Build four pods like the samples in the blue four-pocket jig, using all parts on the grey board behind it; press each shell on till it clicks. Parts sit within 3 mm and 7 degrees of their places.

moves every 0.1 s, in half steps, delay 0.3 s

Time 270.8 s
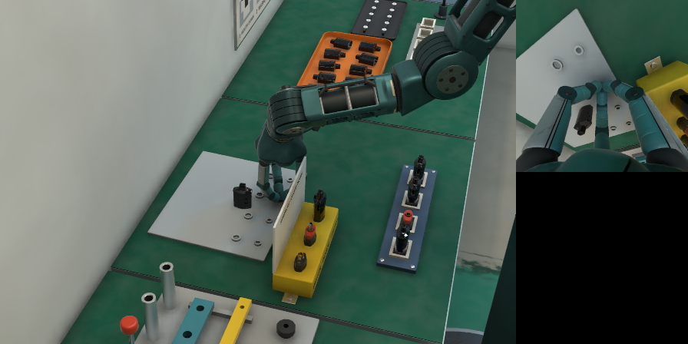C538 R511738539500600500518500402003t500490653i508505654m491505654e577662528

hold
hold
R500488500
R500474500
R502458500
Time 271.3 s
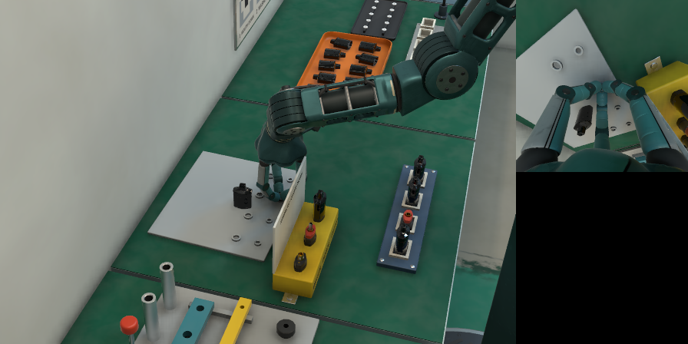C538 R511738539500600500518500402003t500490652i508504653m491505652e577662528

R500442500
R500426500
R504418501
R525422508
R547434515
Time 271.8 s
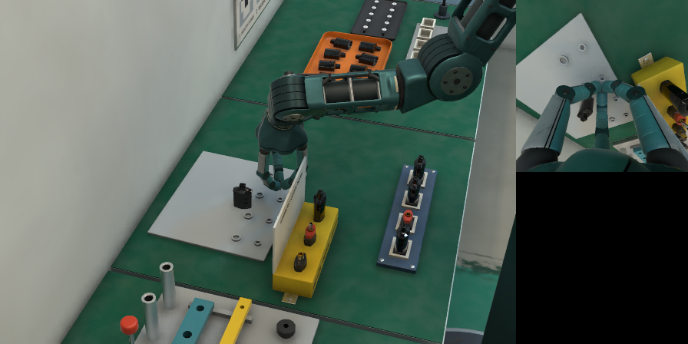C538 R511730539500600500518500402003t500490652i508504653m491505652e580663528

R575462520
R594486520
R604504511
R605512500
R601518485
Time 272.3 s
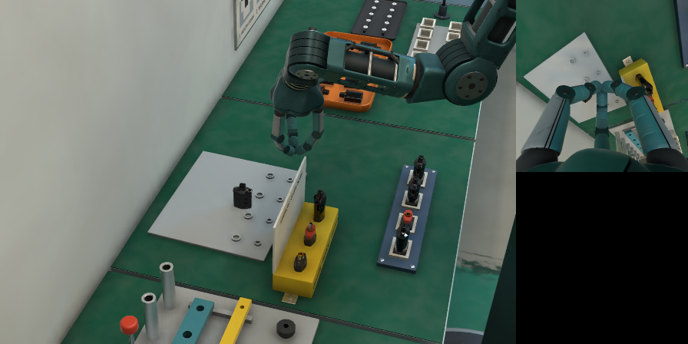C538 R520712542500600500518500402003t500490652i508504653m491505652e588666529

R598522471
R593526458
R584530450
R576534442
R566538436
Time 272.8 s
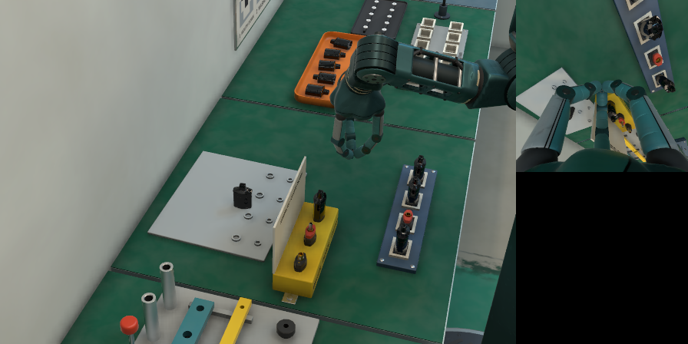C538 R547715540500600500518500402003t500490652i508504653m491505652e615670531

R553540439
R539538451
R523536467
R510530481
R502516491
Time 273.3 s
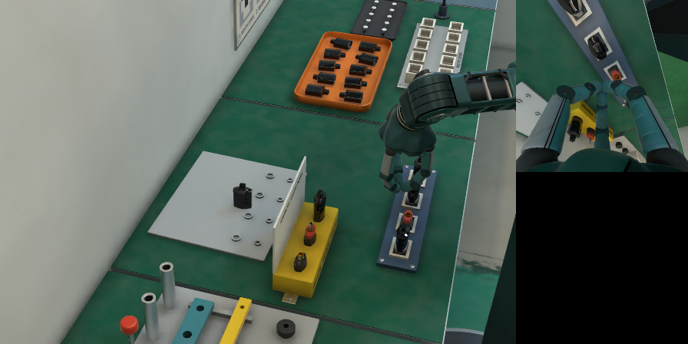C538 R567724525499600501518501402003t500490652i508504653m491505652e628669539

hold
R500500500
hold
hold
hold
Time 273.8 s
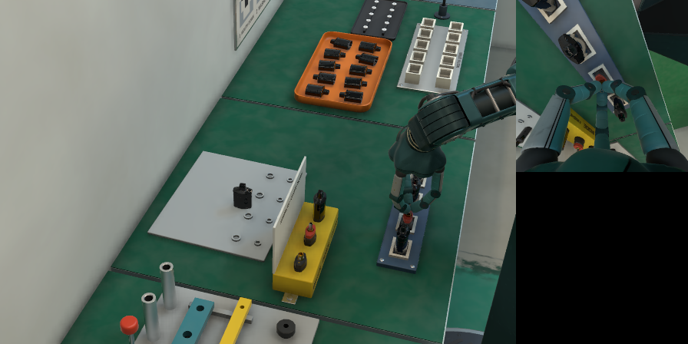C538 R570730520500600500518500402003t500490652i508504653m491505652e627669540

hold
R500502500
R502504500
R502506500
R502508500
R500510500
R500508500
R498504500
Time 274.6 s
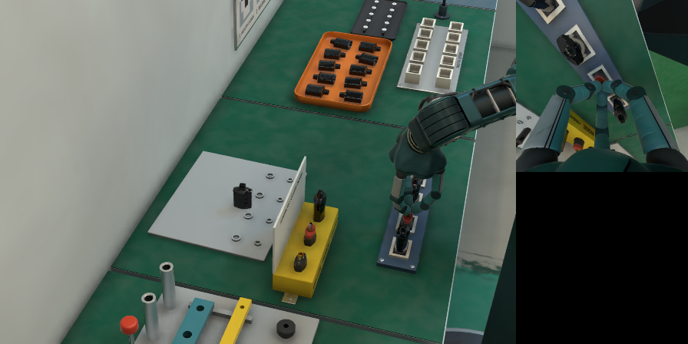C538 R570731520500600500518500402003t500490652i508504653m491505652e627669540

hold
R500500500
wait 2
Rt500501499i498499499m501499499
Rt500501500i499500500m500499500
Rt500499500i501500500m499500500
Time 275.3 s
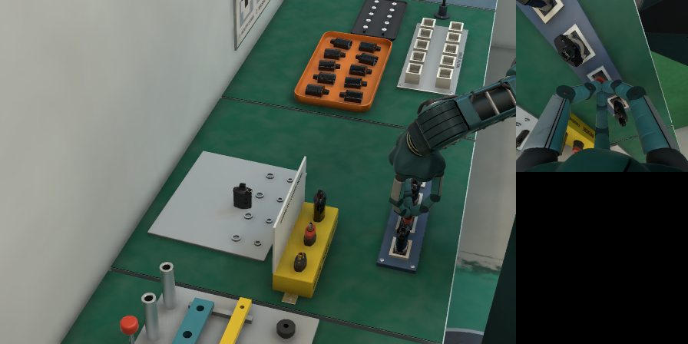C538 R570732520500600500518500402003t500490652i508504653m491505652e627669540

Rt500498500i502501500m499501500
Rt500497500i502501500m498501500
Rt500497500i503502500m497501500
Rt500497500i504503500
Rt500497500m498501500
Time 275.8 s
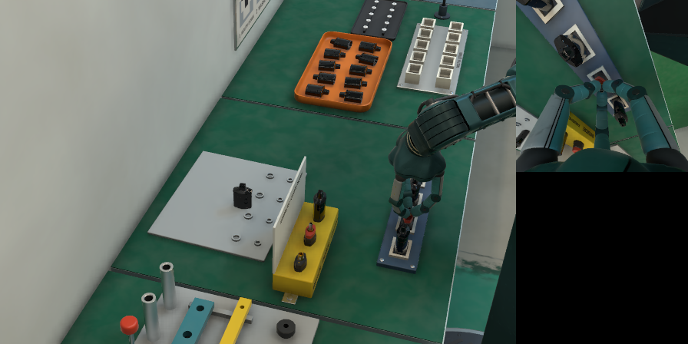C538 R570732520500600500518500402007t500488652i509505653m489506652e627669540

hold
hold
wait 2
R500484500
R497468503
R483456515500502500500
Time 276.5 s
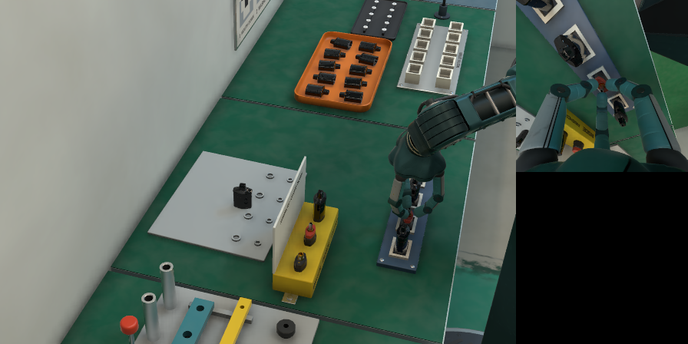C538 R570732520500600500518500402014t500484652i513508653m487508653e627669540

R464452530500506500500t500498500i502501500m497502500
R441452544500508500500t500492500i507504500m493504500
R427458553502510500500t500491500i508505500m492505500
R415464554502512500500
R409468550502512500500
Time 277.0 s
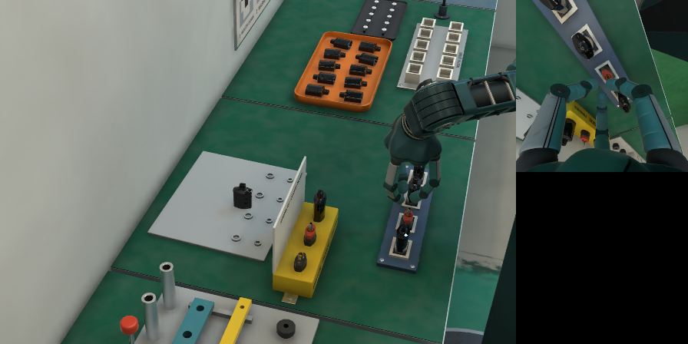C538 R566724523500600499516499401015t500484652i514508653m486508652e627669538

R403472543502512501500
R402474535502514501500
R397476526500514502500
R395480516500514500500
R394484506500512500500
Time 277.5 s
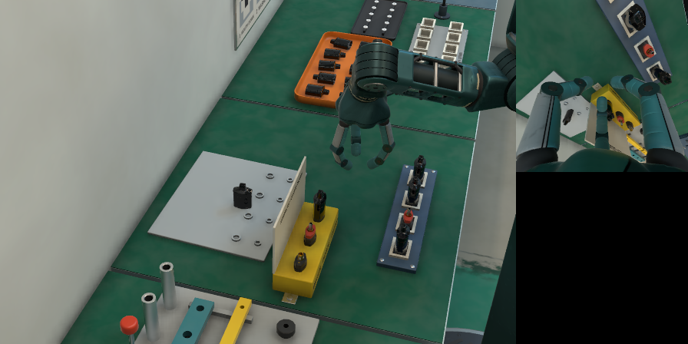C538 R544714536501600500506500400033t500475652i522513653m479512653e609670530

R394486498502512501500
R394490487502514501500
R398494480500514502500
R412502477500510502500
R428510477500508502500
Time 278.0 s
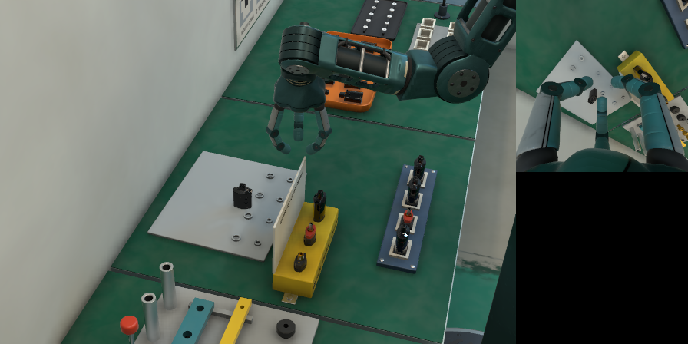C538 R516709540501600500494500400033t500475652i522513653m478512653e580663528

R452516483
R473518490498504500500
R491514496
R498504499
hold
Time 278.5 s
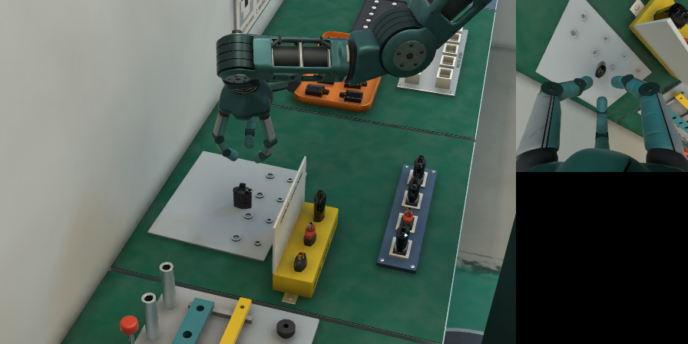C538 R495711535500600501485501401033t500475652i522513653m478512653e557649525

hold
R500502502
R500512502e502512500
R500526500e502528500
R502540500e502542500
R500546500e502544500
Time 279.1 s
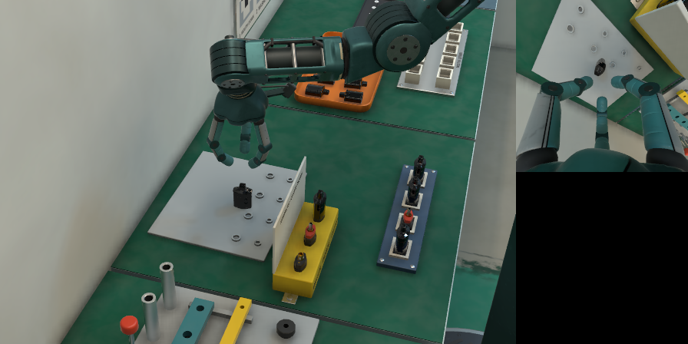C538 R493713534500600500483500401033t500475652i522513653m478512653e555648525

R500544500e502544500
R500532500e502540500
R500516500
hold
hold
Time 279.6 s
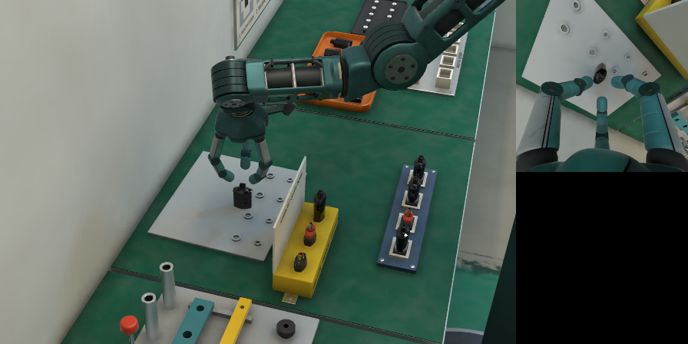C538 R493723534500600500483500401033t500475652i522513653m478512653e556659525

hold
hold
R500508502
R500514502
R500522500502500501500
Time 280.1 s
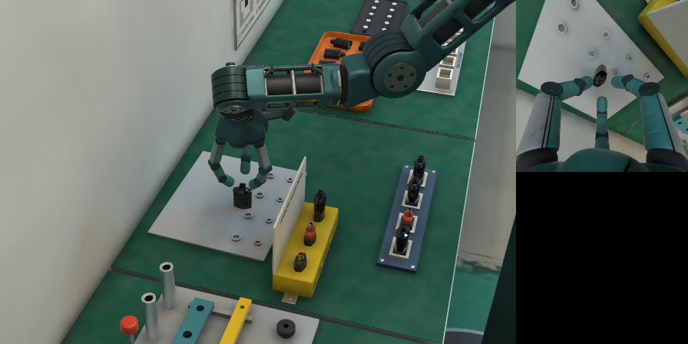C538 R493724534500600500483500401033t500475652i522513653m478512653e555659524

R500528500
R500532500
R500530500
R500522500
R500514500
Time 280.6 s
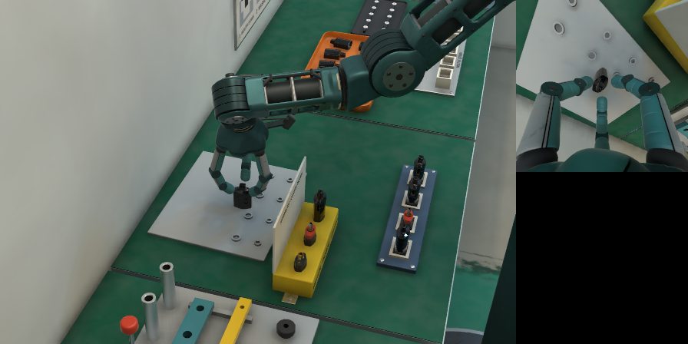C538 R493730535500600501484501401033t500475652i522513653m478512653e555659524

R500508500
hold
hold
Rt500503500i497498500m503499500
Rt500505500i495497500m504497500
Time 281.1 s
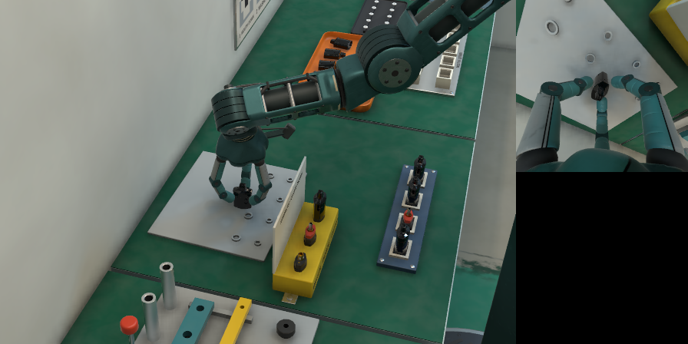C538 R493734535500600501484501401033t500475652i522513653m478512653e553657524

hold
Rt500505500i495497500m505497500
Rt500502500i495497500m505497500
Rt500502499i497498498m503499498
Rt500505497i493496496m506496496
Rt500509496i490494494m510494494
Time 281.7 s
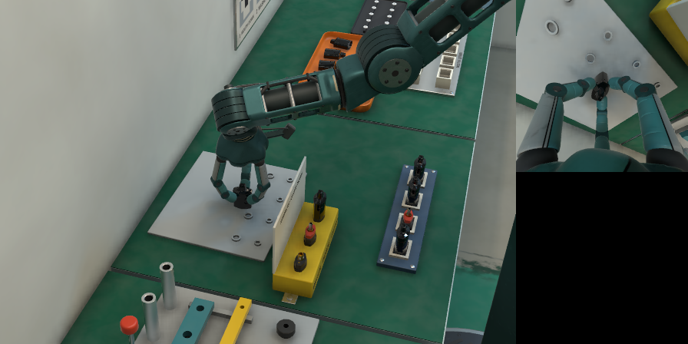C538 R493734535500600501484501401024t500480653i517510653m482510653e553657524

Rt500510496
Ri490494495
hold
Rt500509496i491494495
Ri491494495
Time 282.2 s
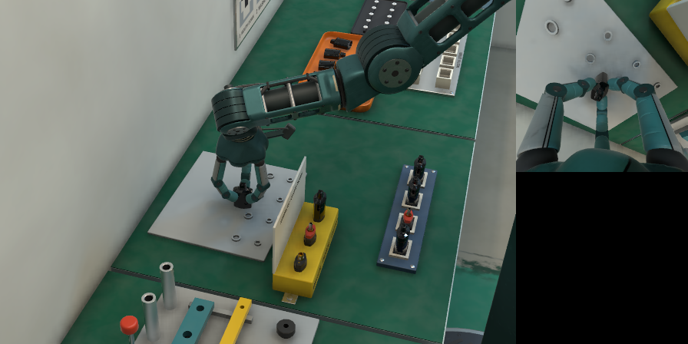C538 R493734534500600501484501401021t500480652i515509652m484509652e553657524

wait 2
R500484500
R500466502
R507446504500496500500i492494496m508494496
R518430508500490500500i492494496m508494496
R536426512500482500500i492494496m508493496
R554428517500476500500i492494496m508493496
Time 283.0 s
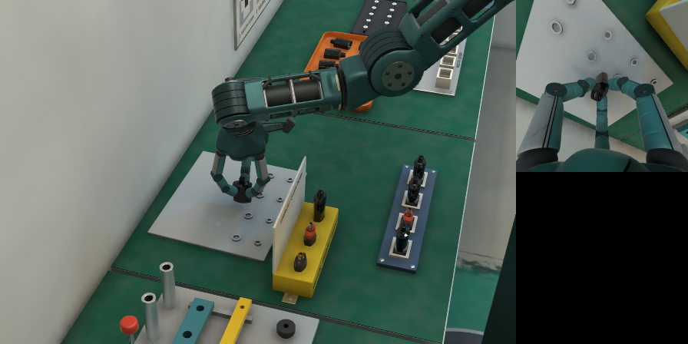C538 R493730535500600501484501401021t500480652i515509652m484509652e555658524

R566440518500470498500i492493496m508493496
R573454519500464498500i492493496m508493496
R574468516502462500500i492493495m508493496
R573478513502462500500i492493495m508493496
R572486507500462500500i492493495m508493496
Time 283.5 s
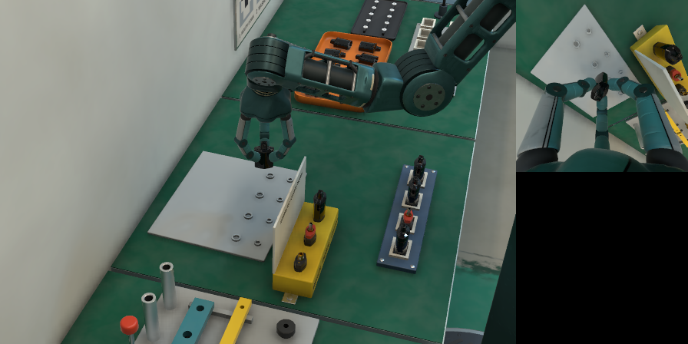C538 R506712538499600500504500400021t500480652i515509652m484509652e569669527

R573492502500462500500i492493496m508493496
R572496499502462500500i492493496m508493496
R569500497502464500500i492493496m508493496
R568504491500464500500i492493496m507492496
R569506487500462500500i492493496m507492496
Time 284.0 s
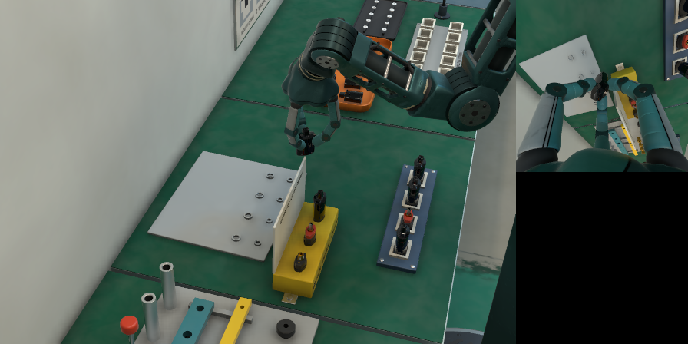C538 R525707541498600501539501408021t500480652i515509652m484509652e589679529

R568508483502462500500i492493496m507492496
R567512479502464500500i492493496m507492496
R566516475500464500500i493493496m507492496
R565518471500464500500i493493496m507492496
R564520467500464500500i493492496m507492496
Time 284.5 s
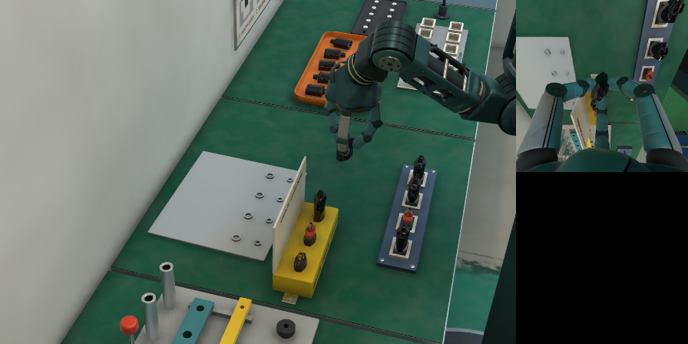C538 R545709537497600502570503429021t500480652i515509652m484509652e617682531

R563522464500462500500i493492496m507492496
R562528458500464500500i493492496m507492496
R561534454500464500500i493492496m507492496
R552542460500470500500i493492496m507492496
R540548469500476500500i493492496m507492496
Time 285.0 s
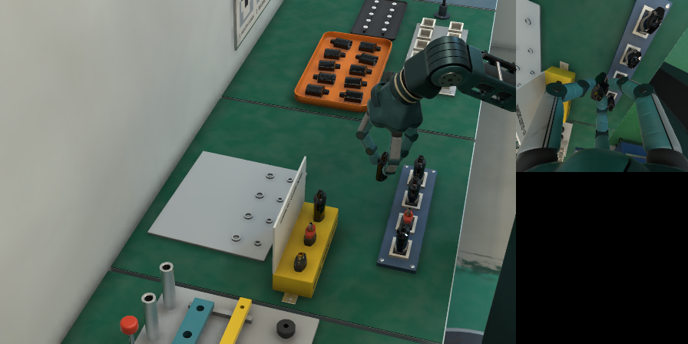C538 R562714527496600502590504456021t500480652i515509652m484509652e639678540

R524546480500486500500i493492496m507492496
R508538492i493492496m507492496
R501522498i493492496m506492496
R500508500t500510496i493492496m506492496
Ri493492496m506492496
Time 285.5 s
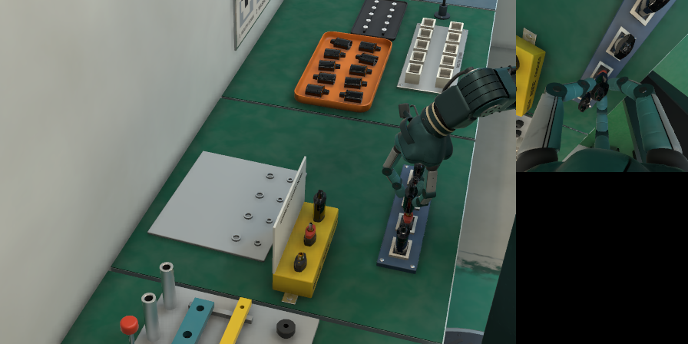C538 R571726520496600502596504473021t500480652i515509652m484509652e644674552

Ri494492496m506492496
Ri494492496m506492496
Ri494492496m506492496
Ri494492496m506492496
Ri494492496m506492496
Ri494492496m506492496
Ri494492496m506492496
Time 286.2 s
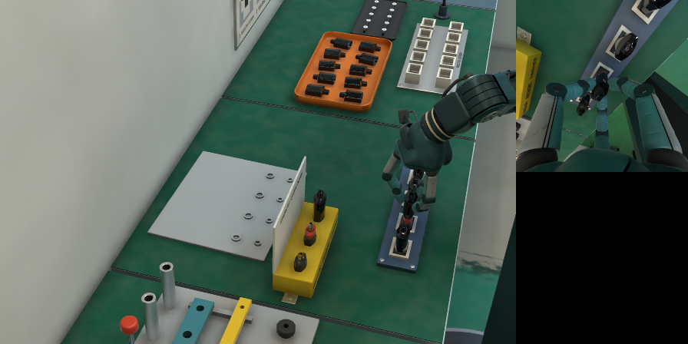C538 R571727520496600502596504473021t500480652i515509652m484509652e644674552

Ri494492496m506492496
R498500500500504500500i494492496m506492496
R498502499498508500500i494492496m506492496
R500504498i494492496m506492496
R500508500500502500500i494492496m506492496
R500510502i494492496m505491496
R500510500i494492496m505491496
R502510500i495492496m505492496
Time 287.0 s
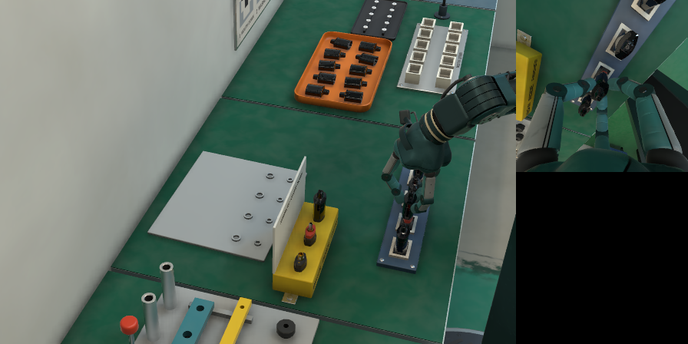C538 R571728520496600501595504470021t500480652i515509652m484509652e644674552

R500512500i495492496m505492497
R500500500t500510495i495492496m504492497
Ri495492497m504492498
Ri495492497m504492498
Ri495492497m505492497
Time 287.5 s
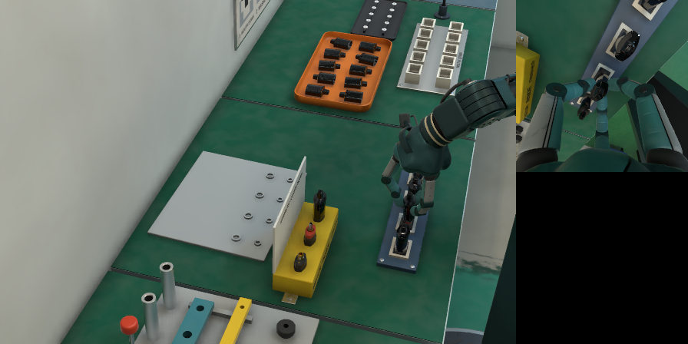C538 R571729520496600501595504470021t500480652i515509652m484509651e644674552

Ri495492497m505492497
Ri495492497m505492497
Ri495492497m505492497
R500496500i495492497m505492497
R500494502i495492497m505492497
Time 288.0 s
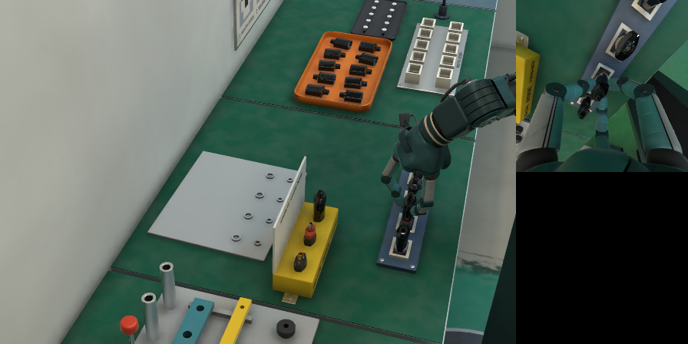C538 R571728520496600501595504470021t500480652i515509652m484509652e644674552

R500492502i495492497m505492497
R500492500i495492497m505492497
R500494500i495492496m505492496
Ri495492496m505492496
Ri495492496m505492496
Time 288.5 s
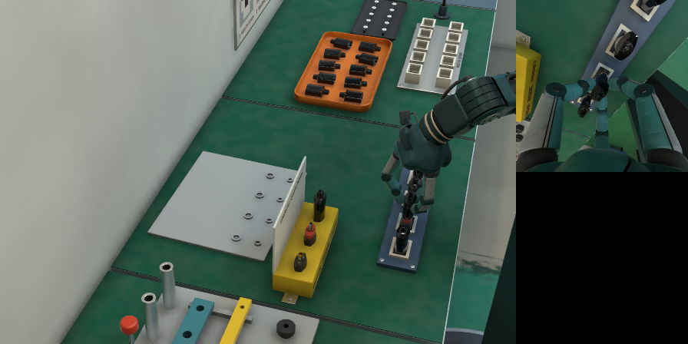C538 R571727520496600501595504470021t500480652i515509652m484509652e644674552

R500500500i495492497m505492497
Ri495492497m505492497
Ri495492497m505492497
Ri495492497m505492497
Ri495492497m505492497
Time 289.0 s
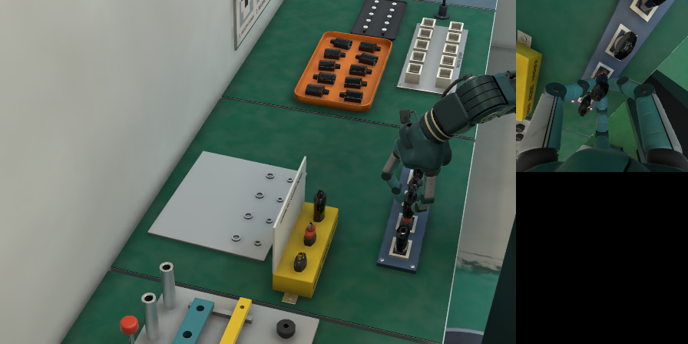C538 R571727520496600501595504470021t500480652i515509652m484509652e644674552

Ri495492497m505492497
Ri495492496m505492496
Ri495492496m505492496
R500500500502498500500i495492496m505492496
R500502502504496499500i495492497m505492497
R500504502504498499500i495492497m505492497
R500508500i495492497m505492497
